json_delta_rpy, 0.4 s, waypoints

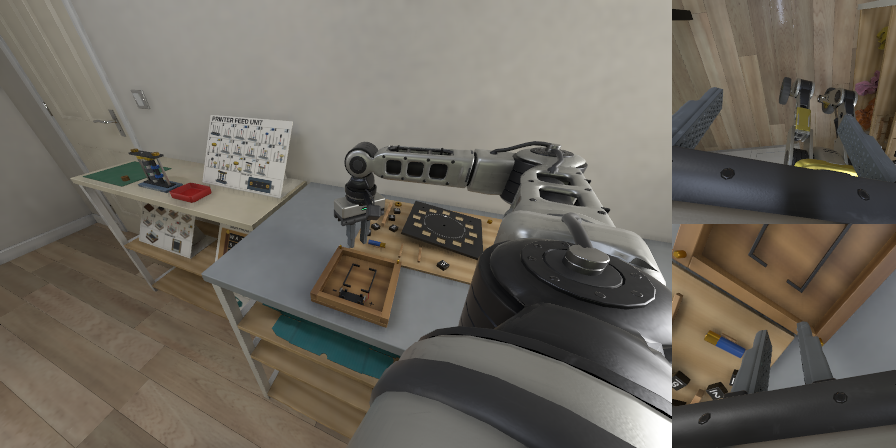R 354 -441 69, 0 0 -100, 40 92 0, 26. L 360 279 317, 0 0 -100, 0 -100 0, 110. Base. Head -49 34. Camera 98 -66 428, 54 -62 -57, -75 -66 0

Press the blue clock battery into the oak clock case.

{"right": {"position": {"x": -11.8, "y": -70.7, "z": -12.1}, "rotation": {"roll": -0.3, "pitch": -0.3, "yaw": 36.7}}, "left": {"position": {"x": 0.1, "y": 0.0, "z": 0.0}}}
